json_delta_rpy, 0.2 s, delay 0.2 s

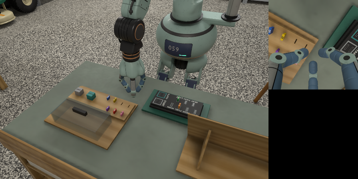R 479 -58 842, 0 1 -100, 2 100 1, 22, tips 0 -19 147, 17 10 147, -16 9 146. Base. Camera 1005 218 1354, -68 -35 -65, -43 90 -4

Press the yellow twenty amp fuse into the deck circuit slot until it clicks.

{"arm": {"position": {"x": 5.7, "y": -24.1, "z": -11.8}, "rotation": {"roll": 0.0, "pitch": -0.1, "yaw": -0.2}, "grip": 0.15}}
